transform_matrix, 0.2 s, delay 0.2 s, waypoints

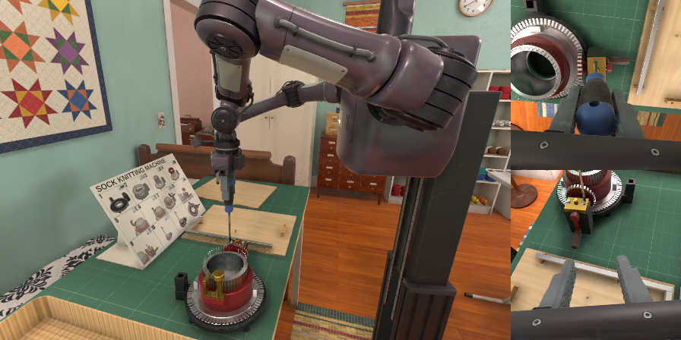R 492 -218 223, -13 75 -64, 99 17 0, 44. L 435 -7 266, 0 0 -100, -16 -99 0, 33. Base. Camera 284 657 560, 11 -94 -32, -99 -11 0
right matrix: -0.111 0.985 -0.129 0.492 0.633 0.170 0.755 -0.218 0.766 0.002 -0.643 0.223; gripper: 0.044
left matrix: 0.987 -0.159 0.001 0.435 -0.159 -0.987 -0.002 -0.007 0.002 0.002 -1.000 0.266; gripper: 0.033
base: 0.000 0.000 0.000

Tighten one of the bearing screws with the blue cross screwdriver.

right matrix: -0.118 0.984 -0.134 0.492 0.634 0.178 0.753 -0.217 0.764 0.004 -0.645 0.223
left matrix: 0.700 0.714 0.002 0.434 0.714 -0.700 -0.001 -0.007 0.001 0.002 -1.000 0.266; gripper: 0.000
base: 0.000 0.001 0.000
